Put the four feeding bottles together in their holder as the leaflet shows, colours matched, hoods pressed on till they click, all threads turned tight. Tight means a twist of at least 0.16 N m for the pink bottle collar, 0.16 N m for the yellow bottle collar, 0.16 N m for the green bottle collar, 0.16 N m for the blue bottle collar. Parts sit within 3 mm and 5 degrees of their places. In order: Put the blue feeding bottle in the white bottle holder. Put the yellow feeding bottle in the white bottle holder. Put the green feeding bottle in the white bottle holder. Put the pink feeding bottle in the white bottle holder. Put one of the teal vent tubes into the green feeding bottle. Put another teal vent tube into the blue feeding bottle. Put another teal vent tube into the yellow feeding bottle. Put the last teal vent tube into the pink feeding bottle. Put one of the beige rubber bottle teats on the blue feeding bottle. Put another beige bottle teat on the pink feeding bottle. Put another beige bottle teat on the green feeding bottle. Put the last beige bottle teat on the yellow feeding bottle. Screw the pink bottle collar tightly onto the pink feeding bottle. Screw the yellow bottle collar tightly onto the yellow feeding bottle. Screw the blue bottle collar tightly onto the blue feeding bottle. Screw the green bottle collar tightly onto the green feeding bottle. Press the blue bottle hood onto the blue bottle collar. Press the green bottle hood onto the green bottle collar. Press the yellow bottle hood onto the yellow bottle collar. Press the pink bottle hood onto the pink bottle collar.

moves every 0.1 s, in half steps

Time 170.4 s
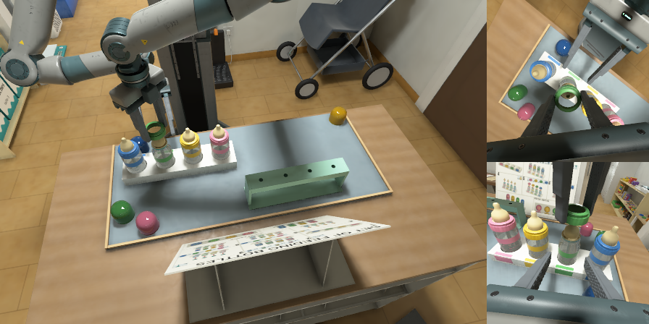C553 R433665392525553419404500470073e333629430 L437647380500600500552500585057e515548395

R513528457 L500570504498474500500
R519540440 L500556502500466500500
R522544436e517490474 L500538502498462500500e492526501
R519536444 L502526502500462500500e496520502
R515526459 L502520502498464500500e498516502
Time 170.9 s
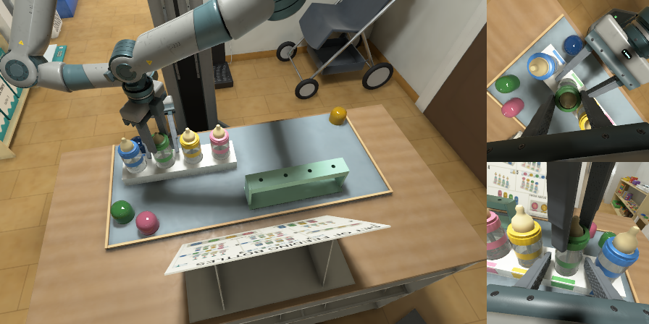C553 R437673379525552419404500471073e336628427 L436657380500600500530500596057e513556395

R509514479 L502514502500474500500e500516502
Le498508500
hold
R500498502500500500480
hold
